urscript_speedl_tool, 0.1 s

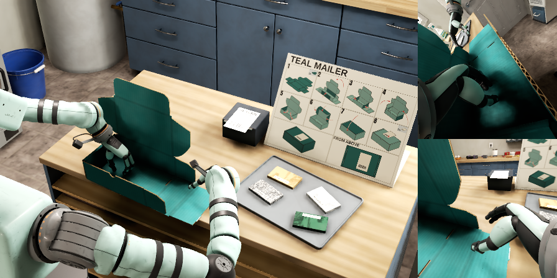R -52 1130 1243, -64 69 34, 56 12 82, 60, tips 13 3 104, 18 76 105, 3 75 105. L -295 1163 1332, -6 100 2, -95 -6 29, 22, tips 13 -21 105, 17 -55 104, 3 -56 105. Base. Camera 1178, -1 62 79, 100 2 0

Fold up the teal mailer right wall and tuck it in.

speedl(in_tool([0.000, 0.000, 0.000, 0.00, 0.00, 0.00]), a=5) # right
rq_move(67) # right
set_thumb([0.000, 0.000, 0.000]) # right
set_index([0.000, 0.000, 0.000]) # right
set_middle([0.000, 0.000, 0.000]) # right
speedl(in_tool([0.000, 0.000, 0.000, 0.00, 0.00, 0.00]), a=5) # left
rq_move(177) # left
set_thumb([0.000, 0.000, 0.000]) # left
set_index([0.000, 0.000, 0.000]) # left
set_middle([0.000, 0.000, 0.000]) # left
set_base([0.000, 0.000, 0.00])
